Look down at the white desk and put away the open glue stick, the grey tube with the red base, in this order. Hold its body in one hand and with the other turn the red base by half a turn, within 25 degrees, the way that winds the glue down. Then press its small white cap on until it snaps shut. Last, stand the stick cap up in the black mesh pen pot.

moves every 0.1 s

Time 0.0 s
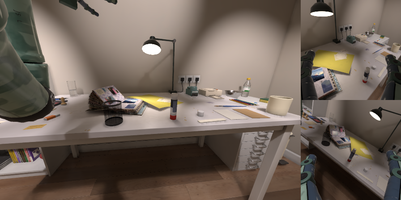C516 R569469265441507581571457556083t500451596i500549597e591519197 L468455335561507579579501439083t500550596i500451597e436514299 E539515

R500499499 L500499499
R500501499 L500501499
R500507499e502504495 L500507499e497507498
R500514499e504510493 L500514499e495514498
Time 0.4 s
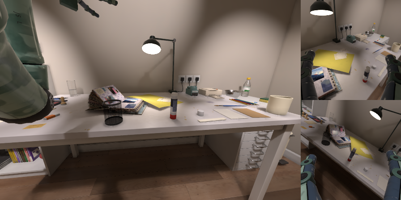C516 R569469265441507581571457555083t500451596i500549597e591518196 L468456336561507579579501439083t500550596i500451597e436514298 E539515

R500520499e504516493 L500519499e495519498
R500525499e502520493 L500524500e498524497
R500526499e501522494 L500526499e500526497
R500524499500500500500e501521496 L500525499e500525499
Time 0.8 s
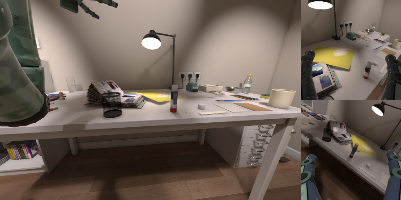C516 R569471265441507581571457556083t500450596i500549597e592518193 L468457336561507579579501439083t500550596i500451597e434516297 E539515

R499522499e502520497 L499522499e500522500
R499521499e503519498 L499520499e499520501
R500520499e503519498 L500519499e499519502
R500520499e503520498 L500520499e500521502
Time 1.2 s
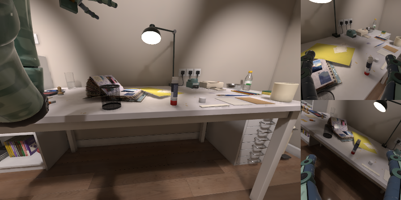C516 R569471264441507581571457556083t500450596i500549597e592517191 L468457335561507579579501439083t500550596i500451597e434515297 E539515

R500521499e502520498 L499521498e500521501
R499521499e502520498 L499521498e500521501
R499519498e503519499 L499519499e500520502
R499518498e504518499 L499519499e500519503
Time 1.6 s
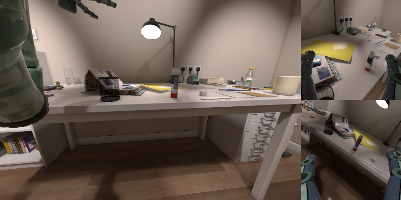C516 R569471264441507581571457556083t500450596i500549597e593516190 L467457335561507579579501439083t500550596i500451597e434515297 E539515

R499516498e506516499 L499516498e498516504
R499510498e506511499 L499510498e497510504
Re504503499 L499503498
hold
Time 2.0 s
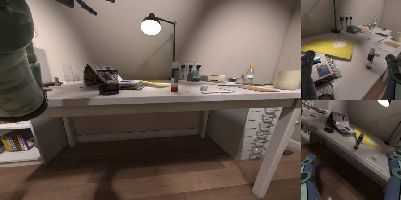C516 R568469263441507581571457556083t500450596i500549597e595515189 L467455334561507579579501439083t500550596i500451597e433514298 E539515

hold
hold
hold
E500538
hold
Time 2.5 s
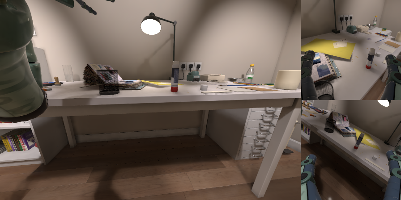C517 R568468263441507581571457556083t500450596i500549597e595514189 L467455334561507579579501439083t500550596i500451597e433514298 E539517

hold
hold
hold
hold
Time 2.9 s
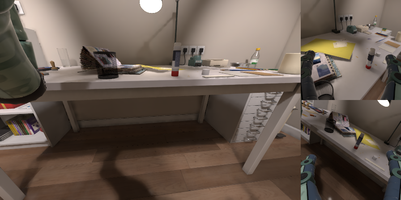C523 R568466264441507581571457556083t500450596i500549597e595512189 L467452334561507579579501439083t500550596i500451597e433511298 E539523

L505504505499501501500t500495500i500507500
L511510513498503503500t500488500i500512500
L517516521496505504500t500488500i500511500
L522520526495505505500t500490500i500509500
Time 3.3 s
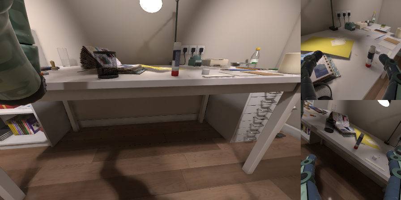C523 R568466264441507581571457556083t500450596i500549597e595512189 L471456340564512576576501436067t500539597i500461597e433512298 E539523

L526524529494506506500t500497501i500508501
L529526530494507507500t500482500i500531496
L532527526493507508500t500502499i500501499
L534528521493507508500t500503499
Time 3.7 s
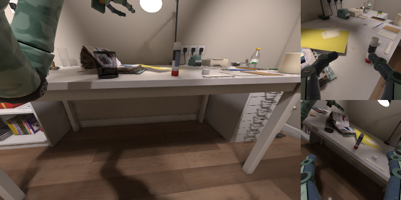C523 R568466264441507581571457556083t500450596i500549597e595512189 L484467352569526568570502428036t500527597i500480597e433511299 E539523

L537529513493508508500t500506499
L539529507493508507500
L538527501493507507500
L535524497494506507500i500499500
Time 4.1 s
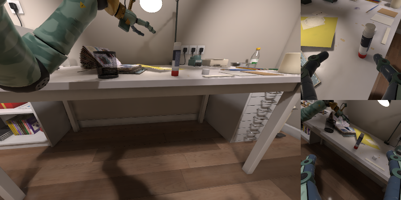C523 R568466264441507581571457556083t500450596i500549597e595512189 L500480357572540556561501421055t500533597i500467596e433506303 E539523

L529520495495506506500e506492511
L524516495496505504500
L518512497497503503500
L512508498498502502500
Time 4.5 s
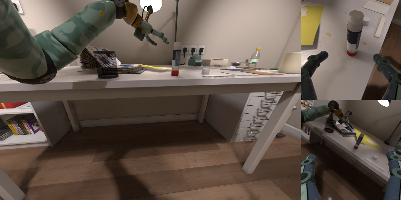C523 R568466264441507581571457556083t500450596i500549597e595511189 L511488355573549549555501417055t500533596i500467596e435503307 E539523

L506504498
hold
hold
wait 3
L499498498
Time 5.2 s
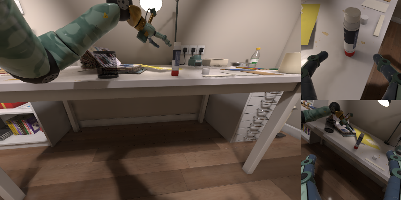C523 R568466264441507581571457556083t500450596i500549597e595511189 L512489355573550547555500416055t500533596i500467596e436503307 E539523

hold
hold
hold
L505505503
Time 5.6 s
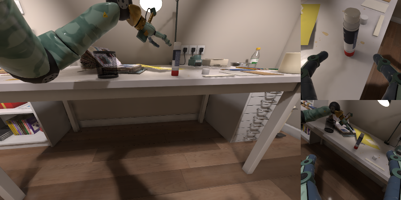C523 R568466264441507581571457556083t500450596i500549597e595511189 L513489355573550548555500416055t500533596i500467596e436503307 E539523

L511511506
L515515509
L517515510
L517512509
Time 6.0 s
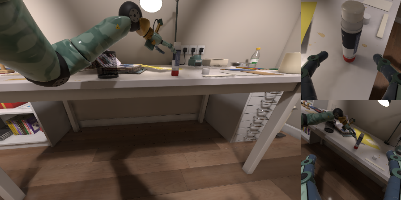C523 R568466264441507581571457556083t500450596i500549597e595511189 L519495359573550547555500416056t500533596i500467596e441505309 E539523

L515508508
L514505508
L514503509
L513501508
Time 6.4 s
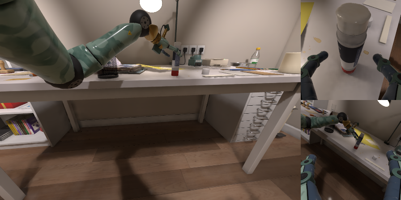C523 R568466264441507581571457556083t500450596i500549597e595511189 L526498363573550547555500416056t500533596i500467596e447507312 E539523

L510500505
L505500502
hold
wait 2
Lt500488500i500513500
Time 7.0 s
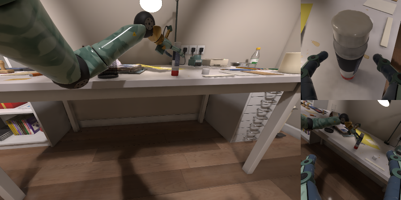C523 R568466264441507581571457556083t500450596i500549597e595511189 L528498364573550548555500416056t500533596i500467596e451507313 E539523

hold
Li500512500
Lt500495500i500507500
Lt500495500i500505500
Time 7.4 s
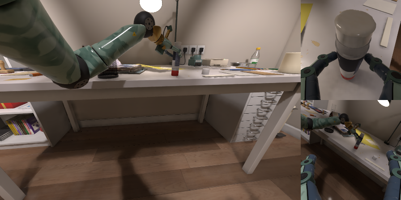C524 R568466264441507581571457556083t500450596i500549597e595511189 L528498364573550548555500416030t500521597i500480597e451507313 E539523

Lt500495500i500505500
Lt500491497i500514496
Lt500475487i500535478
Lt500465474i500543456
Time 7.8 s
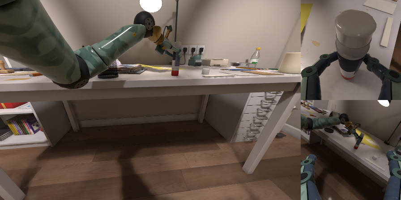C524 R568466264441507581571457556083t500450596i500549597e595511189 L528498364573550547555500416025t500518596i500482596e451507313 E539523

Lt500464471i500543452
Lt500464470i500543451
hold
Lt500465471
hold
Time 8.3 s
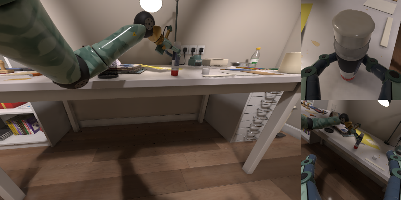C524 R568466264441507581571457556083t500450596i500549597e595511189 L528498364573550547555500416024t500516595i500481596e451507313 E539523

hold
R499500501500501501500 L499489499t500466473i500544450
R499501503498501503500 L499477499
R499501505497502504500 L501466498498500499500t500468475i500545449
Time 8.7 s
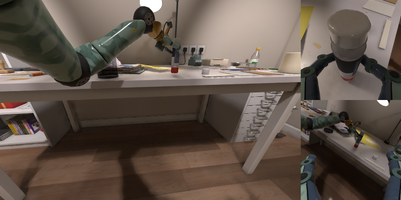C524 R568466264442507581572458555083t500450596i500549597e595511189 L528495364573550547555500416024t500514594i500480595e451506315 E539523

R499501507496502505500 L502460496495500498500
R499502509496503505500 L504466492490501496500
R499502510495503506500 L506477489486501493500
R498503511494503507500 L507487487484501492500
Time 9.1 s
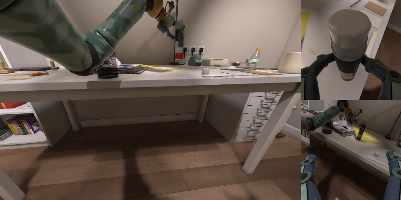C524 R568467268444508583578469555083t500450596i500549597e597509189 L530480361576551540553485417024t500514594i500480595e456500319 E539523

R498503512494504508500 L507493487483500492500e514503502
R498503512494504509500 L508497487483500492500
R499503512494504508500 L508500487483501492500
R499503512494503508500 L507501487483501492500
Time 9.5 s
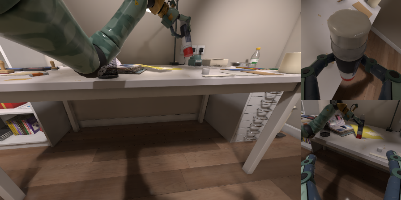C524 R567469274448509585583484553083t500450596i500549597e599506191 L533479356583550527549459423024t500514594i500480595e461502319 E539523

R498502512494503508500 L507501487483500492500
R498502512494504508500 L508501487484500492500
R499503512494504508500 L508501487484501492500
R499503512494504508500 L508501487483501492500
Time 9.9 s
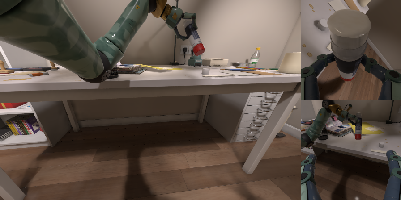C524 R567470280451511587587499549083t500450596i500549597e600505195 L537480351588545514543436436024t500514594i500480595e463505318 E539523

R498503513494504508500 L508501487483501492500t500468476
R498502513494504508500 L507501487483500492500
R498502512493503508500 L507501487483500492500
R498503512493503508500 L507500487484501492500
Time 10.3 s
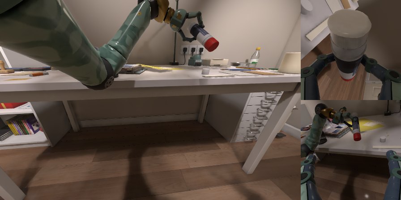C524 R566472286454514588589514544083t500450596i500549597e601504201 L540480345593536504533417455024t500514594i500480595e466510316 E539523

R499503512494504508500 L508501486484501492500e511514492
R499503512494504508500 L508501486483500492500
R498503512494504508500 L508502487483500492500
R498502512494504508500 L508502487483501492500
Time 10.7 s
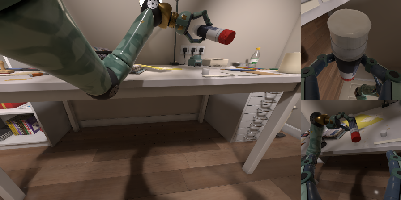C524 R566473291457517589588528537083t500450596i500549597e601505207 L544481340597524495522405477024t500514594i500480595e469516313 E539523

R499502512494503508500 L508501487484501492500
R499502510495503507500 L508501486484501492500
R498502509496503506500 L507501486483500492500
R498501508496503505500 L507501487484500492500
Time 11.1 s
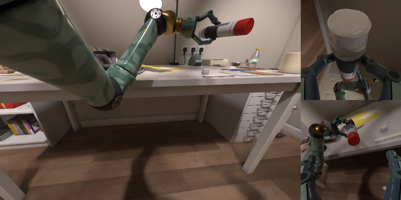C524 R566475296460520589586540530083t500450596i500549597e601506212 L548482334599510490510401501024t500514594i500480595e472522308 E539523

R499501507496502504500 L507501488485501493500
R499501505497502504500 L506501490488501494500
R499501504498501503500 L504501491490500495500
R499500503498501502500 L503500493493500497500
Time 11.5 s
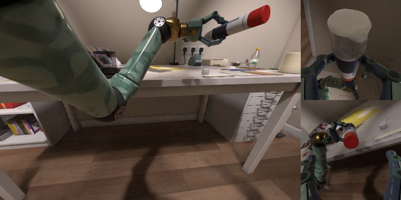C524 R566475299461522589585547526083t500450596i500549597e600506215 L551482330599499489501402519024t500514594i500480595e475526303 E539523

R499500502499501502500 L502500495495500498500
R499500501
L500499499499500499500
hold
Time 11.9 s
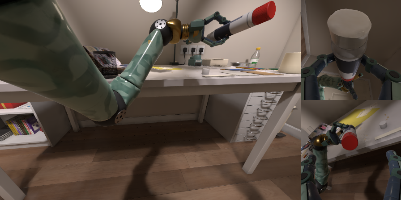C524 R565476300461522590584549525083t500450596i500549597e600506216 L551482329599496489499403524024t500514594i500480595e476527302 E539523

hold
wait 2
Lt500468477i500544449
R499498498
hold
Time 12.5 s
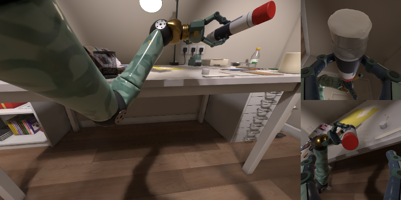C524 R565475300461522590584548525083t500450596i500549597e600506216 L551482329599496489499403524024t500515594i500480595e476527302 E539523

hold
hold
R495501507499500500500t500508500i500488500
R492503514t500512500
R490504518499500499500t500511499i500490499
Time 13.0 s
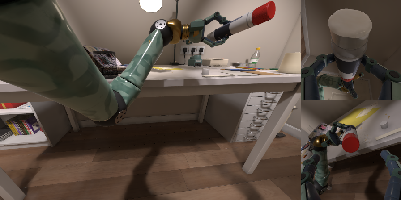C524 R564476303461523589584549524071t500458597i500540598e599507219 L551482329599496489499403524024t500514594i500480594e476527302 E539523

R489504518499500499500t500509499i500491499
R490504517t500507500i500496500
R492503515t500505500i500495500
R494503512t500506501i500482498
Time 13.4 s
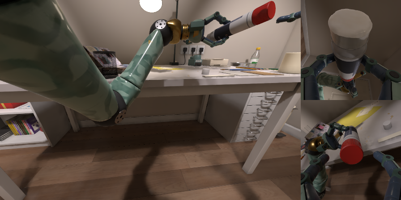C524 R560478310461524589584548524054t500468596i500533597e596507227 L551482329599496489499403524024t500514594i500480594e476527302 E539523

R495502509t500497500i500498500
R496501505t500499500
Rt500500499
Rt500502500i500503500
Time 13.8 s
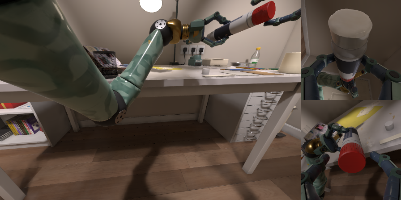C524 R559479313461524589584548524050t500469596i500530597e595508230 L551482329599496489499403524024t500514594i500480594e476527302 E539523

R500499499
Rt500506500i500494500
Rt500512500i500488500
Ri500488500
Rt500502500i500496500
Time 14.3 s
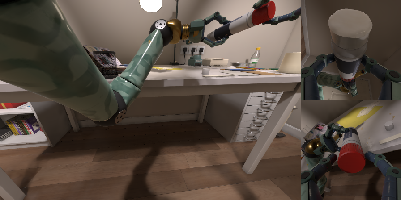C524 R559479313461524589584548524031t500479597i500521597e595508230 L551482329599496489499403524024t500515594i500480594e476527302 E539523

Rt500510498i500485496
Rt500518494i500475490
Rt500522491i500471485
hold
Rt500521490i500470484
